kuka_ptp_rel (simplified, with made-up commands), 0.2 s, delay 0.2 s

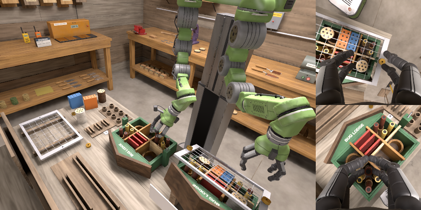R joints -55 5 34 61 108 120 -50, 452 116 953, 44 -25 -86, -51 -86 0, 0, tips 18 -6 146, 18 8 146, -18 16 146, -18 -17 146. L joints 59 -16 75 60 75 -165 -41, 289 541 1061, 0 0 -100, -54 84 0, 70, tips 19 43 147, 18 -43 147, -18 -43 147, -18 43 147. Torso joints 834. Base. Camera 823 662 1581, -46 -67 -57, -85 52 7

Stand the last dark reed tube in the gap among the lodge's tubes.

R: PTP_REL {A1 -0.12, A2 0.92, A3 -2.74, A4 -0.99, A5 1.98, A6 -3.49, A7 3.42}
L: PTP_REL {A1 0.01, A2 -0.05, A3 0.04, A4 0.02, A5 0.02, A6 -0.01, A7 0.00}
